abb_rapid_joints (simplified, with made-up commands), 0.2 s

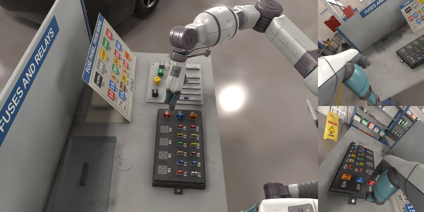R joints 143 68 -99 106 121 -62 -37, 691 -272 101, 1 4 -100, 32 94 4, 23, tips 22 28 153, 22 88 155, 9 54 93. L joints 152 70 -67 136 -84 101 -114, 501 247 288, 0 0 -100, -100 0 0, 119, tips 22 14 152, 30 -130 154, 6 -130 154. Torso joints 277. Camera 740 411 905, 1 -63 -77, -100 -4 1
T_ROB_R: MoveAbsJ [143.5,68.0,-98.8,106.4,121.0,-62.5,-37.4], v10, fine, tool0;
T_ROB_R: g_MoveTo 22.5;
T_ROB_R: Set_thumb [21.7,28.1,153.3];
T_ROB_R: Set_index [22.1,88.0,154.9];
T_ROB_R: Set_middle [8.9,54.0,92.9];
T_ROB_L: MoveAbsJ [151.7,69.7,-67.2,135.8,-84.3,101.1,-114.1], v10, fine, tool0;
T_ROB_L: g_MoveTo 119.0;
T_ROB_L: Set_thumb [21.5,13.6,151.9];
T_ROB_L: Set_index [29.9,-129.6,153.6];
T_ROB_L: Set_middle [5.8,-130.2,154.5];
Set_torso [277.1];

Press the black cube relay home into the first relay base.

T_ROB_R: MoveAbsJ [142.5,66.8,-99.0,98.8,121.9,-64.5,-41.9], v300, fine, tool0;
T_ROB_R: g_MoveTo 22.7;
T_ROB_R: Set_thumb [22.0,27.6,153.4];
T_ROB_R: Set_index [22.1,88.1,154.8];
T_ROB_R: Set_middle [8.8,54.0,93.0];
T_ROB_L: MoveAbsJ [151.3,69.9,-67.4,136.1,-84.5,100.8,-114.1], v10, fine, tool0;
Set_torso [280.1];
